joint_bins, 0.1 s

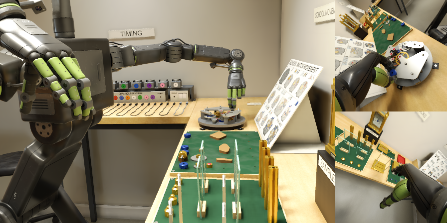R joints -16 79 59 115 86 -97 16, 349 -456 255, 0 0 -100, 100 0 0, 96, tips 15 -12 123, 21 106 124, 4 106 125, -13 107 122, -28 104 102. L joints 98 64 -114 45 141 -90 -107, 459 515 67, 1 -1 -100, -15 99 -1, 17, tips 16 -31 124, 23 -62 126, 6 -62 125, -10 -43 56, -22 -42 50. Torso joints 429. Base. Camera 683 -835 344, -36 91 -21, 93 35 -5

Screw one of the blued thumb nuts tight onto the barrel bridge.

128 128 128 128 128 128 128 255 128 128 128 128 128 128 128 128 128 128 128 128 128 128 128 130 134 129 136 126 137 140 7 129 131 130 129 126 130 128 126 130 128 128 128 128 128 128 128 128 128 128
